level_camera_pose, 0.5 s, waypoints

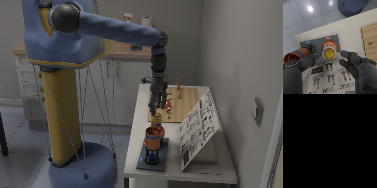R 91 765 1425, 0 100 0, 42 0 91, 62, tips 0 -43 177, 15 42 178, -15 42 178. Base. Camera 994, 1 43 90, 100 -2 0
R523691606500600500542500591062t500500500i500500500m500500500 B500500500

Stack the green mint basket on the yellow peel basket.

R524687630499600500541500591062
